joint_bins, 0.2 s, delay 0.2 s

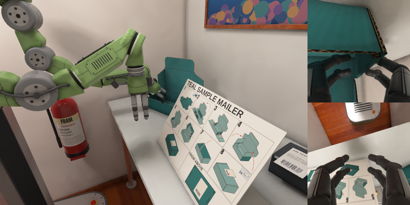R joints -12 -24 85 52 62 -151 -8, 466 -116 175, 0 0 -100, 13 99 0, 45, tips 18 -30 147, 18 31 146, -18 31 146, -18 -31 146. L joints 0 5 37 50 -6 -75 -28, 661 294 47, 47 40 -79, -58 81 6, 33, tips 18 25 130, 18 -24 129, -18 -25 129, -18 23 130. Torso joints 733. Base. Camera 375 -710 490, 22 88 -42, 96 -27 -7

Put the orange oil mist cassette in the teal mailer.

128 129 128 128 128 128 128 93 128 128 128 128 128 128 128 128 128 128 128 128 130 123 148 127 165 85 130 84 128 128 128 128 128 129 128 128 128 128 128 128 128 128 128 128
